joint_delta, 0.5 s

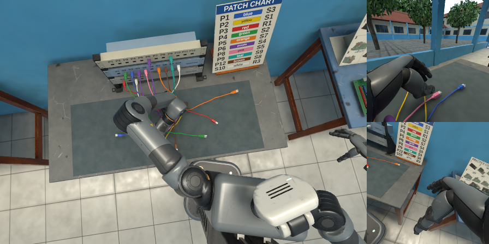R joints -52 50 53 138 97 -70 -4, 310 -420 224, -7 29 -95, 98 18 -2, 96, tips 17 -13 122, 29 106 123, 6 107 125, -18 107 121. L joints 84 71 -131 98 -86 99 43, 279 453 96, -17 68 -72, 96 -5 -27, 21, tips 17 -28 123, 25 -65 125, 6 -65 125, -13 -40 67. Torso joints 677. Base. Camera 127 240 1196, 21 3 -98, 12 -99 0

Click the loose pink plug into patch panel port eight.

R500500500500500500500500t500500500i500500500m500500500r500500500 L442465517427530463480501t500500500i500501500m500499500r500500501 B500500500
